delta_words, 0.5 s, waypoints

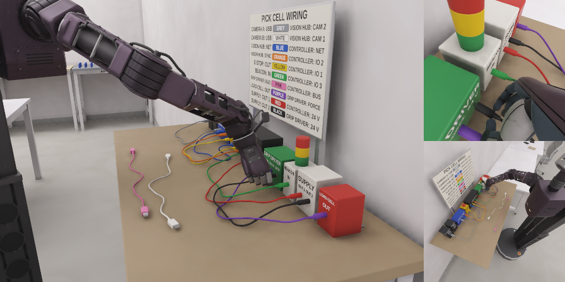R 139 386 871, 29 83 48, 26 41 -87, 7, tips 14 25 90, 15 54 92, 5 37 63, -9 34 56, -18 33 50. Base. Camera 417, -1 30 95, 100 2 0

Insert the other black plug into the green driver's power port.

R left 7 down 2 near 1 close 4t500504500i500495500m500500500l500500500 B500500500
